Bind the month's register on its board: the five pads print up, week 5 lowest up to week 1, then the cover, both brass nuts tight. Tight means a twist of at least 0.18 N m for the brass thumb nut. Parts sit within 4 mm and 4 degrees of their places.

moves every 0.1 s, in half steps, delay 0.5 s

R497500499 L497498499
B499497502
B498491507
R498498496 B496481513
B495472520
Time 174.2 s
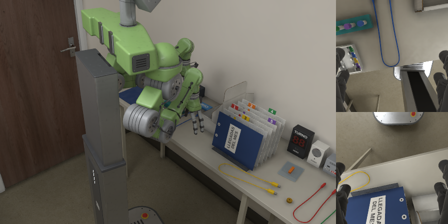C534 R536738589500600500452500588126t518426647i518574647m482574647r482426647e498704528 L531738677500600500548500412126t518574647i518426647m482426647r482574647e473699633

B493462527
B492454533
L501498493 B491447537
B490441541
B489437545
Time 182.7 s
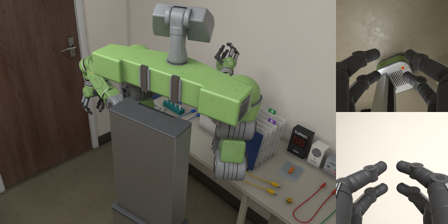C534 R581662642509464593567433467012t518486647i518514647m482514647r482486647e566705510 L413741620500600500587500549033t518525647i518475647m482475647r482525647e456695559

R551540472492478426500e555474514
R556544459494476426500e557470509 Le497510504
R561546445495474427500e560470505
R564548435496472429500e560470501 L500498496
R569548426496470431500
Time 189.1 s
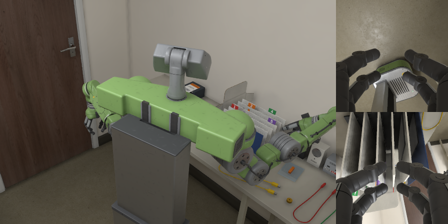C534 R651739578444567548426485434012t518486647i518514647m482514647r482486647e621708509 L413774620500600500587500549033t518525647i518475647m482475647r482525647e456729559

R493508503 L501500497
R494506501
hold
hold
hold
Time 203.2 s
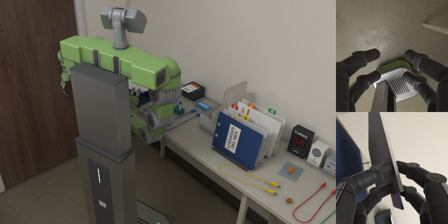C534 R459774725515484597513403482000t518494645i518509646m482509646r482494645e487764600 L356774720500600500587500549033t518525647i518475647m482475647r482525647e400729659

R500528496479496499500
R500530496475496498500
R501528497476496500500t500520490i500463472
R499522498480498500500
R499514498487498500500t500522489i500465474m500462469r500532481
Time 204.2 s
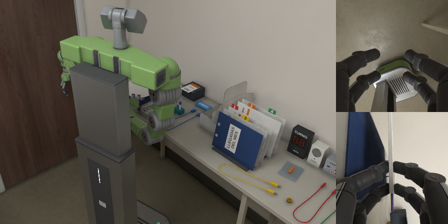C534 R459787725512506599512401505000t518492646i518506645m482507645r482493646e489764598 L356774720500600500587500549033t518525647i518475647m482475647r482525647e400729659

hold
hold
hold
R501496497
hold
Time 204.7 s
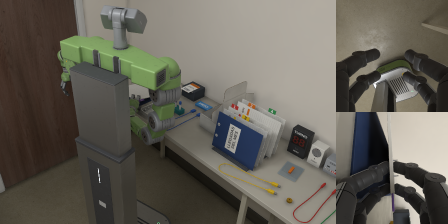C534 R458788725512509599512401507000t518492646i518507645m482507645r482493646e489764598 L356774720500600500587500549033t518525647i518475647m482475647r482525647e400729659

R501494497
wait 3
R500498496496500502500t500512494i500481489m500479487r500518491
R500500496492498502500t500499500i500499500m500499500r500501500
R500502496485496500500i500501500m500501500r500499500
R502504495477494502500t500499500i500501500m500501500r500499500
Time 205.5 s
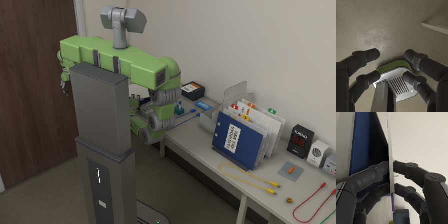C534 R458788725511509599512401508000t518492646i518507645m482507645r482493646e489764598 L356774720500600500587500549033t518525647i518475647m482475647r482525647e400729659

R499504494472494502500t500499499i500501499m500501499r500499499
R499504494470494503500t500498499i500502499m500502499r500499499
R497504495469494504500t500497500i500503500m500503500r500497500
R497504493469492504500t500497500i500502500m500502500r500498500
R494504487473492504500m500500501
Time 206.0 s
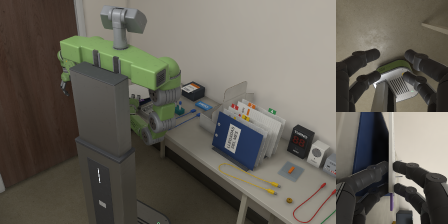C534 R458789725510517598512402516003t518490647i518509646m482509645r482490647e490764597 L356774720500600500587500549033t518525647i518475647m482475647r482525647e400729659

R493504479478494501500m500499500
R488500470487498501500t500501499r500500499
R487500462r500501499
R486500456498500501500t500501500
R486496456r500503499
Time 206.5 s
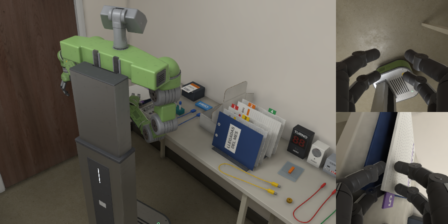C534 R458791723503543590513410542010t518485647i518511645m482511645r482487647e491760598 L356774720500600500587500549033t518525647i518475647m482475647r482525647e400729659

R488486459i500501501m500501501r500500499
R489474467i500502501m500502501r500499500
R493460477m500503501
R497450484i500502501
R498456490m500502501
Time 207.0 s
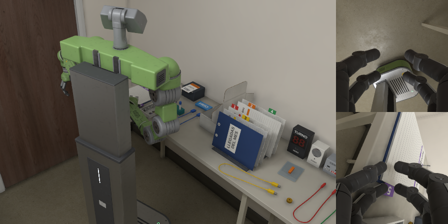C534 R454792715501550587513414549009t518486646i518511645m482511645r482486646e492760594 L356774720500600500587500549033t518525647i518475647m482475647r482525647e400729659

R499470494
R501484497i500501500
hold
hold
hold
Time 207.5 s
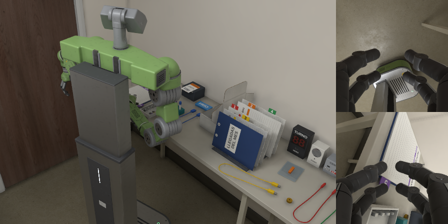C534 R452782708501550587513414549011t518486646i518513646m482513646r482486646e493760589 L356774720500600500587500549033t518525647i518475647m482475647r482525647e400729659

hold
hold
R499500498
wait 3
B499498500
B498493500
B496484500
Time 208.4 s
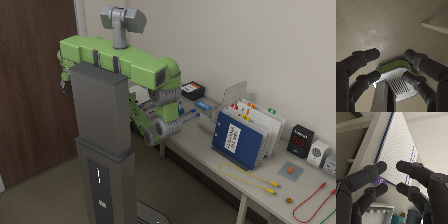C534 R452781708501550587513414549012t518486646i518514646m482514647r482486646e493759590 L356774720500600500587500549033t518525647i518475647m482475647r482525647e400729659

B494475500
B491466500
B489459500
B487452500
B485445500
B484440500
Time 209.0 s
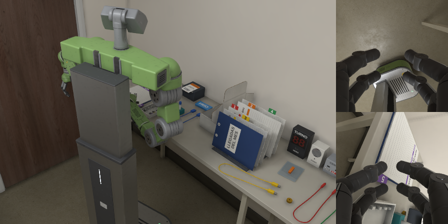C534 R455781705501550587513414550012t518486646i518514646m482514647r482486646e497759585 L359775716500600500587500550033t518525647i518475647m482475647r482525647e404729654

B483436501
R503498496 B482432501
B481429500
B481428500
B481428500
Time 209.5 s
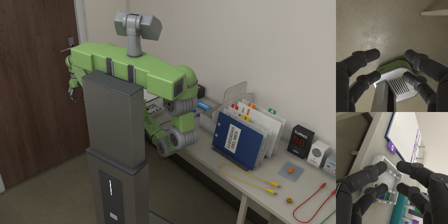C534 R473781684501550587513414549012t518486646i518514646m482514647r482486646e514759565 L376774696500600500587500549033t518525647i518475647m482475647r482525647e421729635

B481429501
B481431500
B482434500
B483438500
B485443500
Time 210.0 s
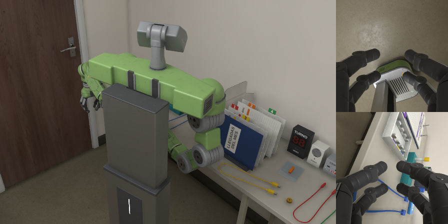C534 R498781656501550587513414549012t518486646i518514646m482514647r482486646e538759537 L401774667500600500587500550033t518525647i518475647m482475647r482525647e445729606

B486448500
B488455500
B490463500
B493471500
B495479500
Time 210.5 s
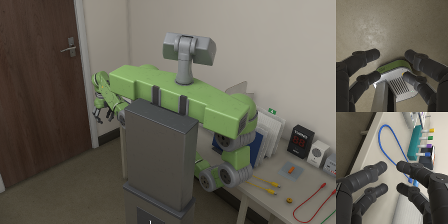C534 R520781630501550587513414549012t518486646i518514646m482514647r482486646e561759511 L423774641500600500587500550033t518525647i518475647m482475647r482525647e467729581

B497488501
hold
hold
hold
hold
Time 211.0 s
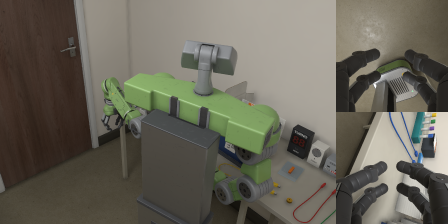C534 R532780616501550587513414549012t518486646i518514646m482514647r482486646e573759497 L436773627500600500587500550033t518525647i518475647m482475647r482525647e480729567

hold
hold
hold
hold
hold
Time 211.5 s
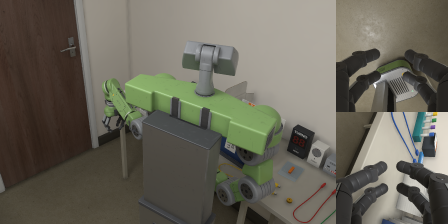C534 R532781616501550587512414550012t518486646i518514646m482514647r482486646e574759497 L436774627500600500587500550033t518525647i518475647m482475647r482525647e480729566

R504492498499498498500
R511480495498494496500
R521464493497490493500
R529448491497484488500
R538430491495478485500
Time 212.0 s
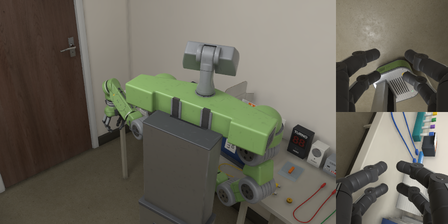C534 R533781615501550587513414549012t518486646i518514646m482514647r482486646e574759496 L436774626500600500587500550033t518525647i518475647m482475647r482525647e480729566

R546416490493474481500
R550406490493472479500
R552402489492470477500
R554402488492470477500
R555402490492470477500t500499500
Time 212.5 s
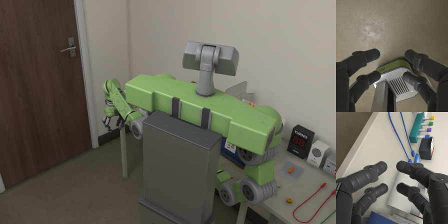C534 R537773614496552585502415552012t518486646i518514646m482514647r482486646e576758495 L436774626500600500587500550033t518525647i518475647m482475647r482525647e480729566

R559408490492470477500
R565416487494470478500
R573430486497470479500
R580440487499468478500
R588450485501468479500
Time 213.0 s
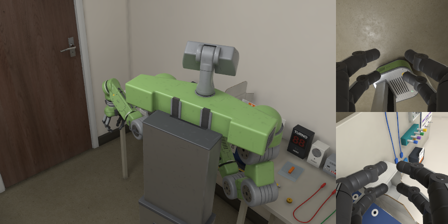C534 R550749612485559579473421554012t518486646i518514646m482514647r482486646e579752497 L436774626500600500587500550033t518525647i518475647m482475647r482525647e480729566

R594460485502468481500
R601472484505468482500
R606478486507468481500
R608482485507466481500
R610482484507466481500
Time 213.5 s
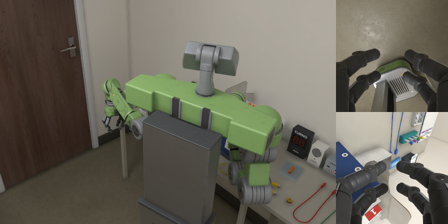C534 R570730609475565572442431543013t518485646i518514646m482514647r482486646e585741507 L436774626500600500587500550033t518525647i518475647m482475647r482525647e480729566

R610482484508466483500e559476523
R609482482508468483500
R610484484508468483500
R610482484509468482500
R607482483509468481500
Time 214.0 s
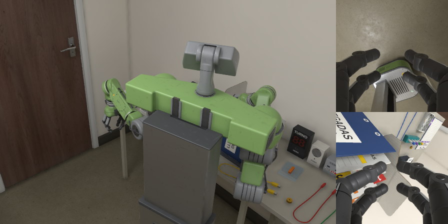C534 R594724606466566567423439522013t518485646i518514646m482514647r482486646e594736510 L436774626500600500587500550033t518525647i518475647m482475647r482525647e480729566

R607484483509468481500
R602490488509468482500
R599500489509468482500
R589512492510470484500
R582522495511472486500
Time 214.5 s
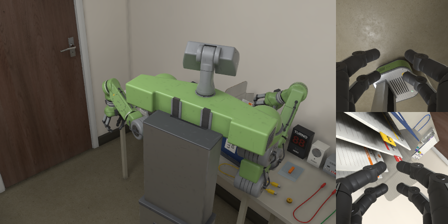C534 R625720602457568560412453490013t518485646i518514646m482514647r482486646e614725517 L436774626500600500587500550033t518525647i518475647m482475647r482525647e480729566

R571536500513474485500
R562548504513474485500
R552560507514474487500
R544564508515476489500
R535558508514482491500
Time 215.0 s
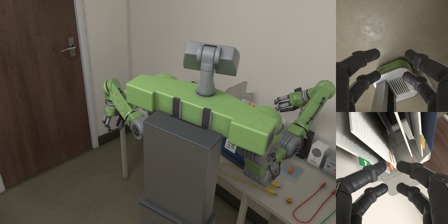C534 R647720600451569553413466464013t518485646i518514646m482514647r482486646e627715520 L436774626500600500587500550033t518525647i518475647m482475647r482525647e480729566

R526548508512486492500
R518532505508490494500
R510520502505494496500
R504508498
hold
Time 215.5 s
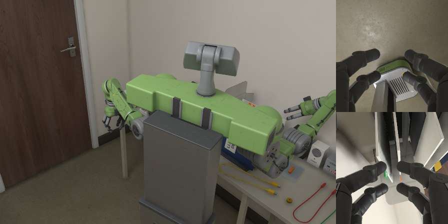C534 R661734602446568549422480441013t518485646i518514646m482514647r482486646e638715524 L436774626500600500587500550033t518525647i518475647m482475647r482525647e480729566

hold
hold
R495504503
R490512507
R483524515
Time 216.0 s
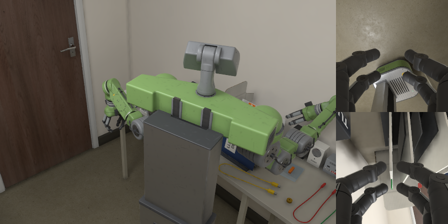C534 R665740603444567549426486435013t518485646i518514646m482514647r482486646e641717526 L436774626500600500587500550033t518525647i518475647m482475647r482525647e480729566

R476530520
R473532522
R476528520
R482520513
R488512508
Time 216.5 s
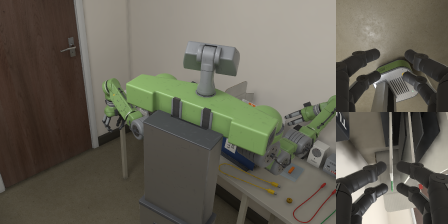C534 R664742605445568549425486435013t518485646i518514646m482514647r482486646e641718526 L436774626500600500587500550033t518525647i518475647m482475647r482525647e480729566

R495504503
hold
hold
hold
hold
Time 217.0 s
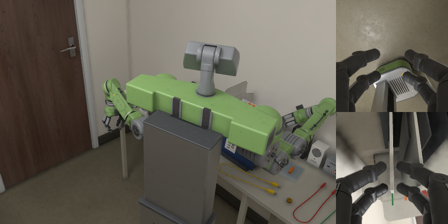C534 R658749610445568549425486435013t518485646i518514646m482514647r482486646e637723528 L436774626500600500587500550033t518525647i518475647m482475647r482525647e480729566

Rt500505500i500495500m500495500r500504500
hold
Rt500505500m500495500r500504500
Rt500505500i500495500m500495500r500504500
Rt500505500i500495500m500494500r500504500
Rt500499500i500499500m500499500r500504500
Rt500506497i500491496m500490496r500508497
Rt500517491i500477487m500476486r500522488
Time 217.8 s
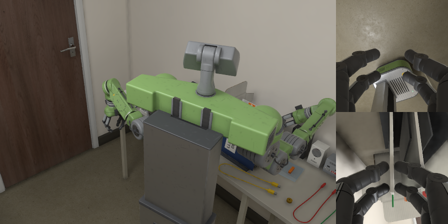C534 R657750610445568549425486435004t518490647i518510647m482510647r482489646e637723528 L436774626500600500587500550033t518525647i518475647m482475647r482525647e480729566

Rt500526485i500465477m500464476r500534477
Rt500527483i500464474m500463473r500536474
R500494496i500464475r500535476
R502490495501500502500m500464474
R504478494504500503500
R506466493507502506500t500525484
R509444491507502506500
R515424489507502506500
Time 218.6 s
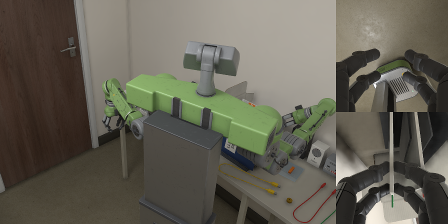C534 R657750610445568549425486435000t518493646i518507646m482507646r482492646e637723528 L436774626500600500587500550033t518525647i518475647m482475647r482525647e480729566

R518404492507502506500
R520394491505500506500
R523386492505500506500
R523382492506500504500e528424503
R521384493506502504500
